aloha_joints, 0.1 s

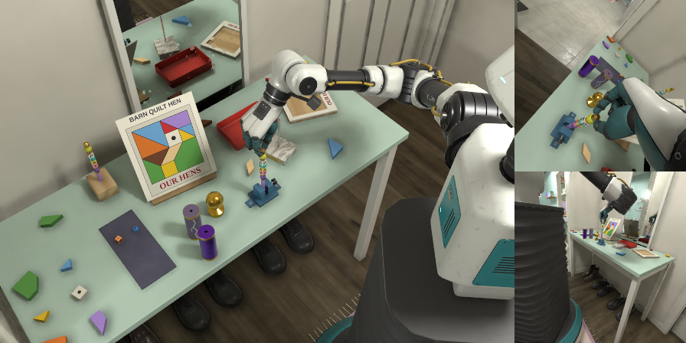R joints 5 58 116 77 -73 -23, 432 -328 1001, 0 0 -100, 69 73 0, 0, tips 10 35 124, 19 57 126, 6 44 72, -10 41 64, -22 40 57. Torso joints 406. Base. Camera 353 547 2019, 7 -62 -78, -100 -8 -2
[0.096, 1.014, 2.029, 1.352, -1.282, -0.405, 0.00, 0.010, 0.035, 0.124, 0.019, 0.057, 0.126, 0.006, 0.044, 0.072, -0.010, 0.041, 0.064, -0.022, 0.040, 0.057, 0.406, 0.000, 0.000, 0.000]

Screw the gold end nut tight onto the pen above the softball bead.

[0.094, 1.015, 2.030, 1.351, -1.281, -0.404, 0.00, 0.017, 0.043, 0.121, 0.018, 0.050, 0.123, 0.006, 0.044, 0.072, -0.010, 0.041, 0.063, -0.022, 0.040, 0.058, 0.406, 0.000, 0.000, 0.000]
